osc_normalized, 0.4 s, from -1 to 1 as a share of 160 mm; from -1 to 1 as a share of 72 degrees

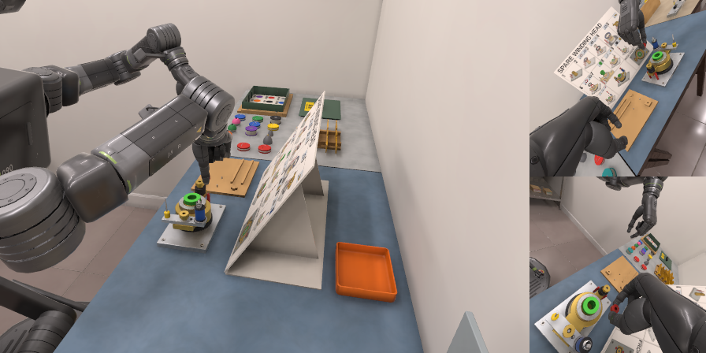R 511 -19 140, 0 0 -100, -9 100 0, 3, tips 15 33 124, 16 58 125, 6 45 63, -10 43 56, -22 42 51. L 435 274 162, 0 1 -100, -81 59 0, 7, tips 15 -31 124, 15 -63 125, 7 -43 74, -10 -40 66, -21 -39 59. Base. Camera 619 -703 533, 2 87 -50, 100 -1 3

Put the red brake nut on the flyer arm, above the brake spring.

[-0.034, -0.246, 0.055, -0.002, 0.004, 0.129, 0.99, 0.000, 0.000, 0.000, 0.000, 0.000, 0.000, 0.000, 0.000, 0.000, 0.000, 0.000, 0.000, 0.000, 0.000, 0.000, 0.000, 0.000, 0.000, 0.000, 0.000, 0.000, 0.85, 0.000, 0.000, 0.000, 0.000, 0.000, 0.000, 0.000, 0.000, 0.000, 0.000, 0.000, 0.000, 0.000, 0.000, 0.000, 0.000, 0.000, 0.000]
